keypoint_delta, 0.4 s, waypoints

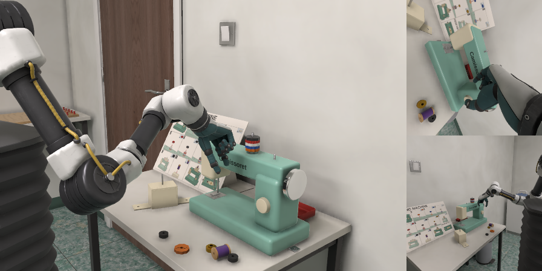R 51 334 1005, 37 92 -15, 40 -1 92, 31, tips 15 15 125, 15 79 126, 6 43 74, -10 40 66, -21 39 59. Base. Camera 559, 0 24 97, 100 -1 0

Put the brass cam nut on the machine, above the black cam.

R473606498520467455536468433t500503500i500494499m500500500r500500500l500500500 B500500500
